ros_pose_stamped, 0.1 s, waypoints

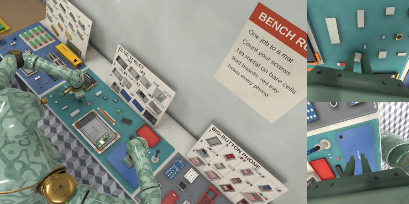R 403 -288 86, 0 0 -100, -100 1 0, 19. L 462 216 14, 0 0 -100, 27 96 0, 19. Base. Camera 57 -499 1282, 48 27 -84, 68 -72 15
right_pose: {position: {x: 0.4035, y: -0.2876, z: 0.0861}, orientation: {x: -0.705, y: 0.709, z: -0.001, w: 0.001}}
right_gripper: {position: 0.0192}
left_pose: {position: {x: 0.4618, y: 0.2158, z: 0.0136}, orientation: {x: -0.137, y: -0.991, z: -0.001, w: 0.001}}
left_gripper: {position: 0.0192}
base: {forward: 0.0000, left: 0.0000, turn_left: 0.000}

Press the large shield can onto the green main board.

right_pose: {position: {x: 0.4035, y: -0.2876, z: 0.0861}, orientation: {x: -0.706, y: 0.709, z: -0.001, w: 0.001}}
left_pose: {position: {x: 0.4613, y: 0.2161, z: 0.0161}, orientation: {x: -0.132, y: -0.991, z: 0.001, w: 0.004}}
left_gripper: {position: 0.0150}
base: {forward: 0.0001, left: -0.0001, turn_left: 0.000}
